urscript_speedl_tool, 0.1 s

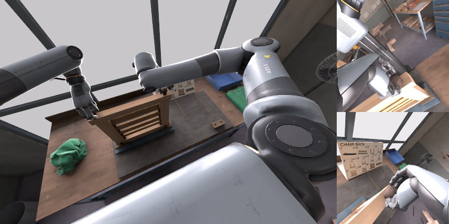R -20 429 454, 0 100 0, 72 0 70, 38, tips 16 18 123, 26 73 124, 6 73 124, -13 40 62. L -356 428 298, 0 100 1, -41 -1 91, 38, tips 17 -19 123, 26 -73 124, 6 -73 124, -13 -42 61. Base. Head -24 55. Camera 870, 0 82 57, 100 0 0

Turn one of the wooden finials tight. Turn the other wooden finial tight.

speedl(in_tool([0.004, 0.007, 0.000, 0.00, 0.01, -0.69]), a=5) # right
rq_move(154) # right
set_thumb([0.000, 0.000, 0.000]) # right
set_index([0.000, 0.000, 0.000]) # right
set_middle([0.000, 0.000, 0.000]) # right
set_ring([0.001, 0.002, 0.012]) # right
speedl(in_tool([-0.003, 0.001, -0.008, 0.00, 0.00, -0.61]), a=5) # left
rq_move(155) # left
set_thumb([0.000, 0.000, 0.000]) # left
set_index([0.000, 0.000, 0.000]) # left
set_middle([0.000, 0.000, 0.000]) # left
set_ring([0.000, 0.000, 0.000]) # left
set_base([0.000, 0.000, 0.00])
set_head([0.00, 0.00])
